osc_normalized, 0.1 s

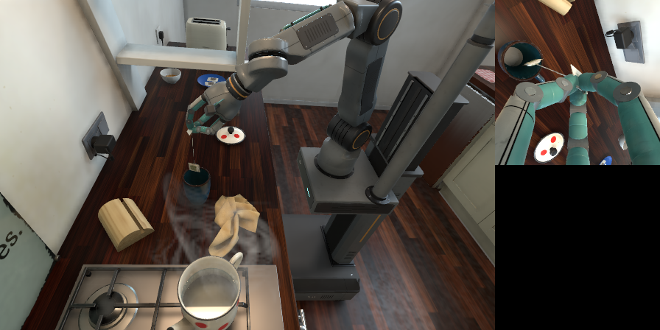R 589 198 1201, 65 -5 -76, 43 -80 42, 0, tips 0 -5 146, 7 4 146, -4 3 147. Camera 508 759 1604, -9 -72 -69, -100 4 9

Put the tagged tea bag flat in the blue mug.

[0.000, 0.000, 0.000, 0.000, 0.000, 0.000, 0.39, 0.000, 0.000, 0.000, 0.000, 0.000, 0.000, 0.000, 0.000, 0.000]
